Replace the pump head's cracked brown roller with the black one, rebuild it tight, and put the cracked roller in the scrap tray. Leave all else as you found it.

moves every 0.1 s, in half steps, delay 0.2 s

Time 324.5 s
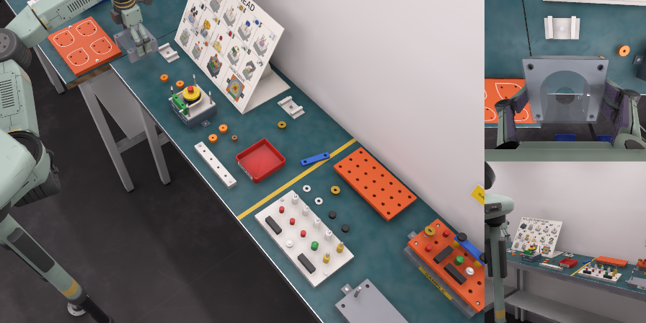C556 R410754539500600500559500419103e340713484

R562472433
R566488431
R567496428
R569498426
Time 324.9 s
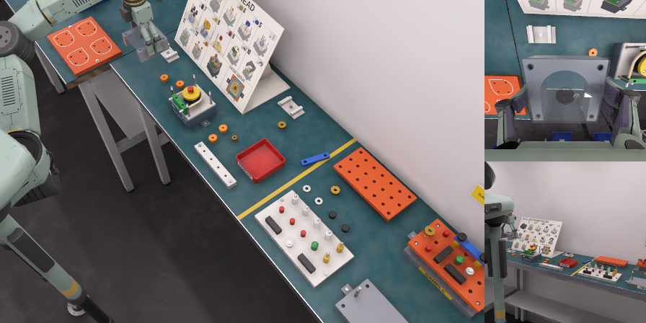C556 R422745526499600500559501419103e345706483

R567498426
R567498426
R567498428
R565498429
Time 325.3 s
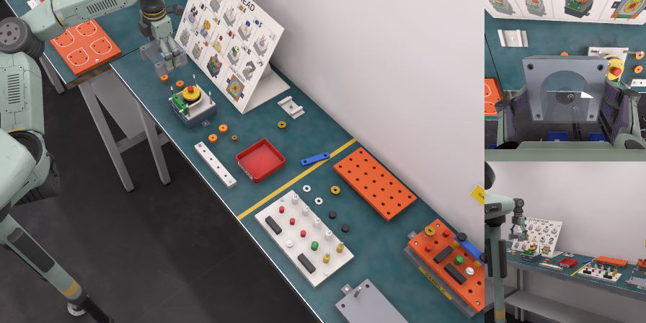C556 R437745509499600500559501419103e352704483

R562502433e547500503
R552514445
R536528462
R517530481
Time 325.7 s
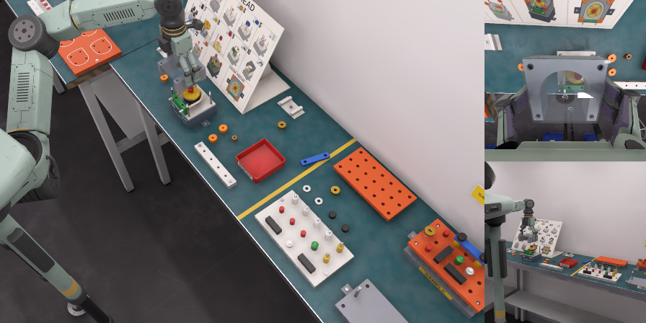C556 R451745494499600500559501419103e363702484

R503524493
R500512500
R500504500
R500500500
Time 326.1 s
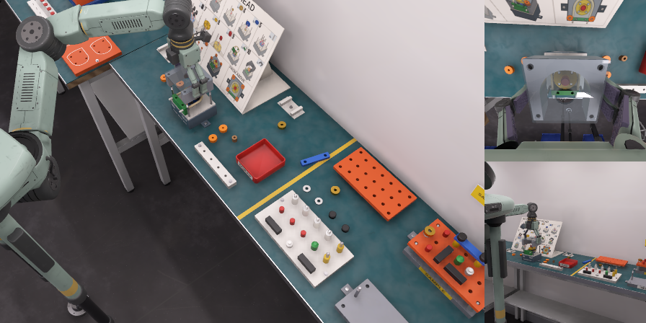C556 R455751490499600500559500419103e366704485

hold
hold
R498500500
R498502500
R500506500500498498500
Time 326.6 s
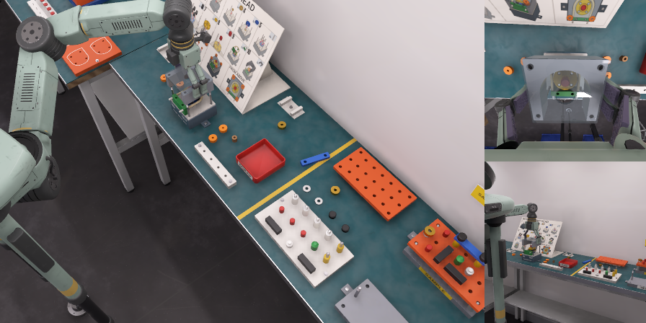C556 R455752490499600500559500419103e366705485

R500510498
R500510498500502500500
R500506500500504500500
R500506500500500500500
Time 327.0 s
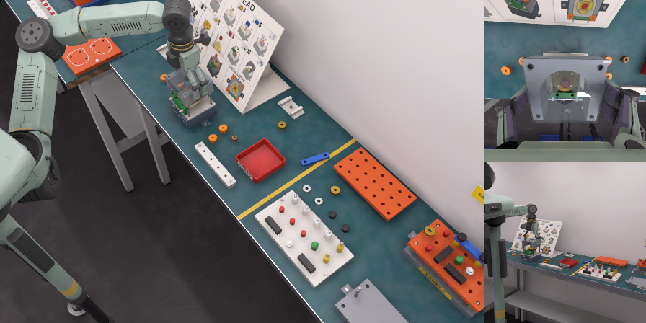C556 R455754490500600500560500420103e365706485

R500510500500492500500
R500510500500490500500
R500510500
R500510500500496500500
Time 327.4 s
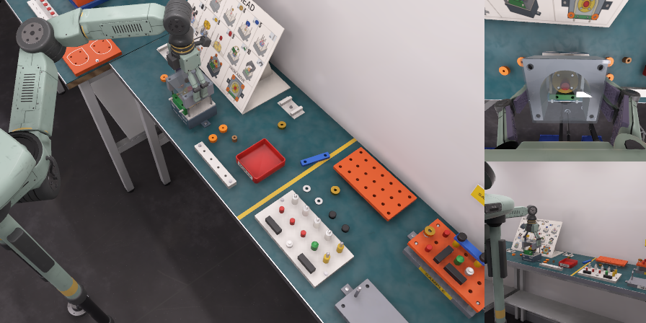C556 R455756490500600500561500420103e365707485

R500508500500500500500
R500506500500504500500
R500506500500508498500
R500506500500510498500
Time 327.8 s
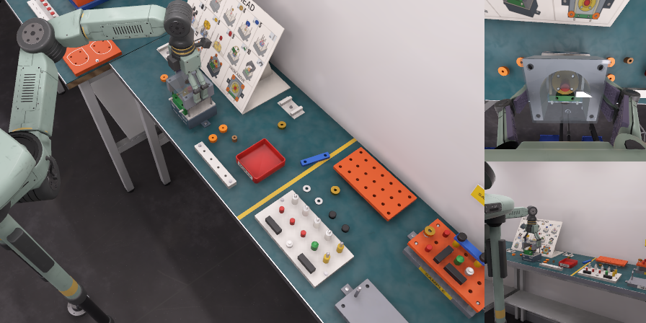C556 R455757490500600500560500420103e365707486

R500498500500508500500
R500498500500506500500
R500500500500502500500
R500500500500498500500
R500502500500494500500
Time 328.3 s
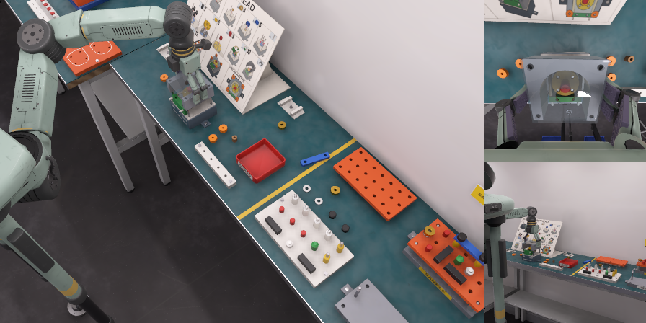C556 R455758490500600500558500419103e365708486

R500500500500492500500
R500500500500492500500
R500500500500490500500
hold
R500502500
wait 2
R500510500500492500500
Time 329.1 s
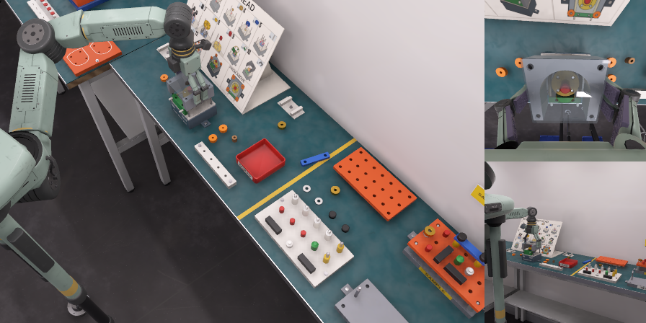C556 R455759490500600500560500420103e365708486

R500518500500496500500
R500526500500500500500
R498524500500504500500
R498516500500508500500
R500512500500510500500
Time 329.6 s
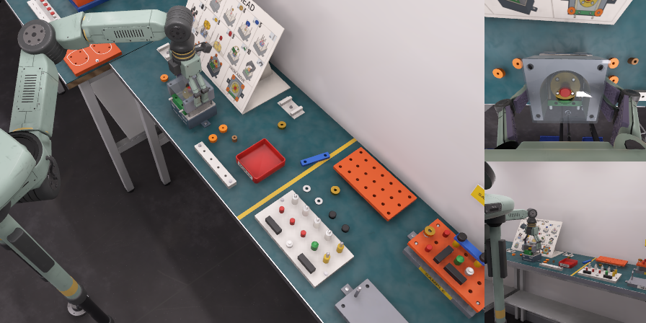C556 R455762490500600500560500420103e365709486

R500512500502504500500
R500514500500500500500
R498512500500498500500
R498506500500494500500
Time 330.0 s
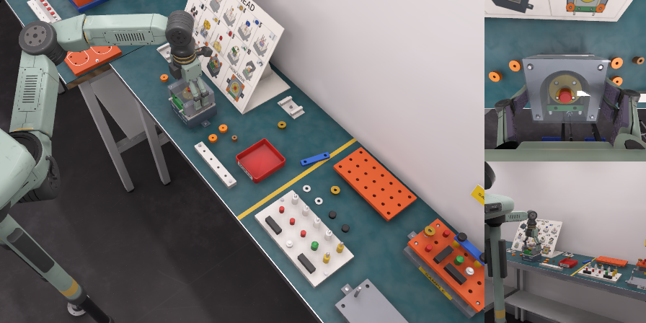C556 R455765490500600500558500419103e365711487

R500504500500494498500
R500504500500494500500
R498504500500492500500
R498504500500490498500
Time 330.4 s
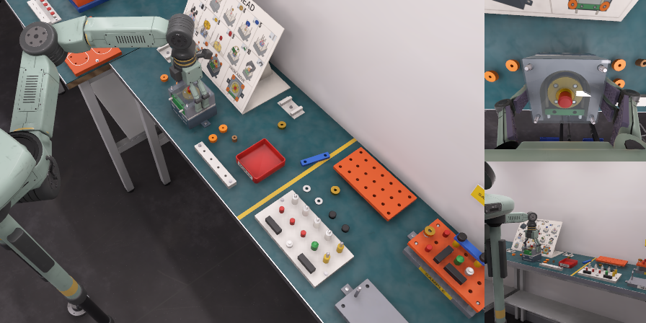C556 R455767490500600500560500420103e364712487

R498504500500492500500
R498504500500496500500
R498504500500502500500
R498504500500506500500
R500504500500510500500
R500504500500510500500
R498504500500504498500
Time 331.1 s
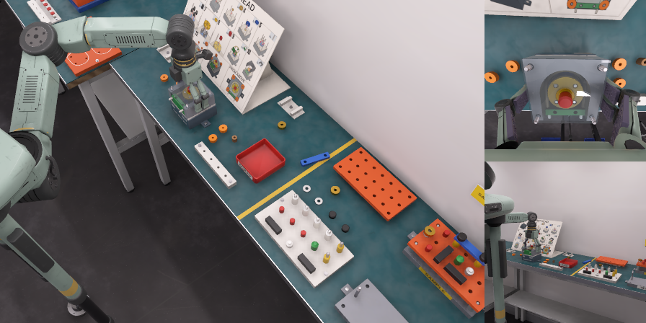C556 R455767490500600500559500419104e365712487

R498504500500500500500
R498504500500498500500
R500504500500496500500
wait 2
R500506500500502500516
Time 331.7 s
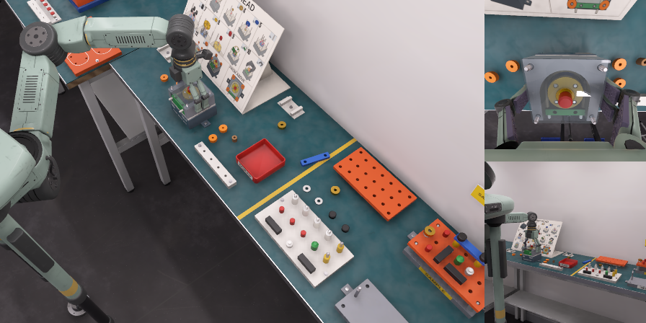C556 R455767490500600500559500420104e365712487

hold
hold
hold
hold
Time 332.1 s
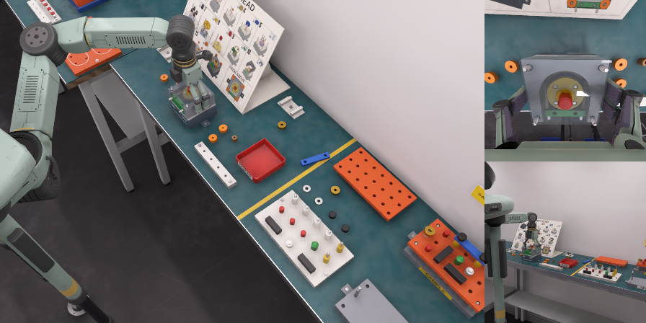C556 R455768490500600500559500419110e365712487

hold
R500498500
R500488500
R500476500
R500466500
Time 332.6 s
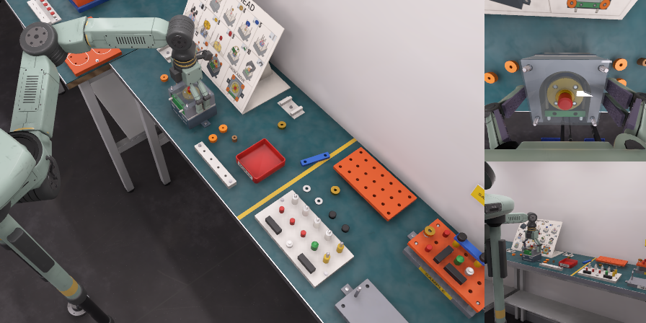C556 R455768490500600500559500419120e365712487

R500462500
R500468500
R500478500
R500490500
